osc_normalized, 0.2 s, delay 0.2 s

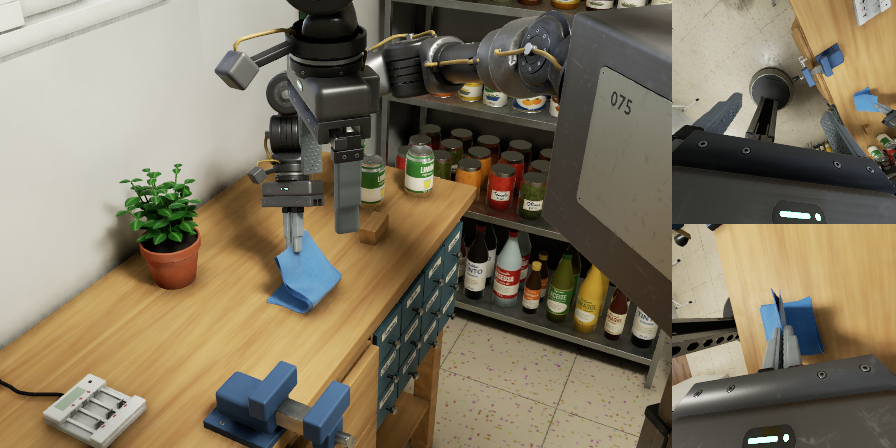R 374 -584 983, 11 46 -88, 69 -67 -27, 3. L 454 -57 1392, 0 0 -100, 0 -100 0, 110. Camera 619 531 1723, -24 -82 -52, -96 28 -1

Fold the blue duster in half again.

[0.018, -0.022, -0.046, 0.029, 0.026, -0.003, 1.00, -0.001, 0.000, 0.000, 0.000, 0.000, 0.000, -1.00]
